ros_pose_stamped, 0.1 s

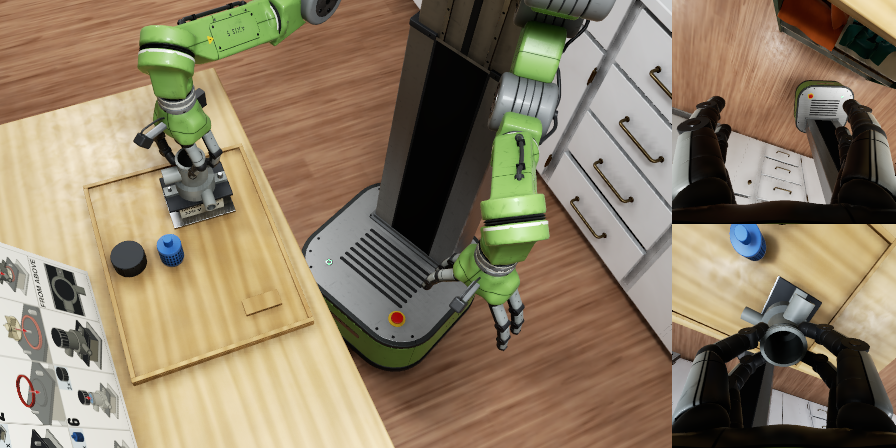R 486 -189 147, 0 1 -100, 8 -100 -1, 31, tips 19 -23 145, 18 23 145, -18 24 145, -18 -25 146. L 365 342 147, 0 0 -100, 0 -100 0, 126, tips 18 74 147, 18 -74 147, -18 -74 147, -18 74 147. Base. Camera 889 462 1114, -42 -33 -84, -68 73 5
right_pose: {position: {x: 0.4863, y: -0.1893, z: 0.1472}, orientation: {x: -0.999, y: -0.039, z: 0.000, w: 0.003}}
right_gripper: {position: 0.0307}
right_thumb: {thumb_x: 0.0188, thumb_y: -0.0234, thumb_z: 0.1450}
right_index: {index_x: 0.0184, index_y: 0.0233, index_z: 0.1453}
right_middle: {middle_x: -0.0184, middle_y: 0.0241, middle_z: 0.1454}
right_ring: {ring_x: -0.0184, ring_y: -0.0252, ring_z: 0.1455}
left_pose: {position: {x: 0.3653, y: 0.3419, z: 0.1471}, orientation: {x: -1.000, y: 0.000, z: 0.000, w: 0.001}}
left_gripper: {position: 0.1261}
left_thumb: {thumb_x: 0.0184, thumb_y: 0.0740, thumb_z: 0.1466}
left_index: {index_x: 0.0184, index_y: -0.0741, index_z: 0.1465}
left_middle: {middle_x: -0.0184, middle_y: -0.0741, middle_z: 0.1465}
left_ring: {ring_x: -0.0184, ring_y: 0.0741, ring_z: 0.1465}
base: {forward: 0.0000, left: 0.0000, turn_left: 0.000}

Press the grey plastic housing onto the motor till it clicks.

right_pose: {position: {x: 0.4867, y: -0.1888, z: 0.1500}, orientation: {x: -0.999, y: -0.039, z: -0.001, w: 0.003}}
right_gripper: {position: 0.0158}
right_thumb: {thumb_x: 0.0181, thumb_y: -0.0009, thumb_z: 0.1354}
right_index: {index_x: 0.0194, index_y: -0.0106, index_z: 0.1294}
right_middle: {middle_x: -0.0174, middle_y: -0.0108, middle_z: 0.1284}
right_ring: {ring_x: -0.0174, ring_y: 0.0109, ring_z: 0.1285}
left_pose: {position: {x: 0.3653, y: 0.3420, z: 0.1472}, orientation: {x: -1.000, y: 0.000, z: 0.001, w: 0.000}}
base: {forward: -0.0001, left: 0.0000, turn_left: 0.000}
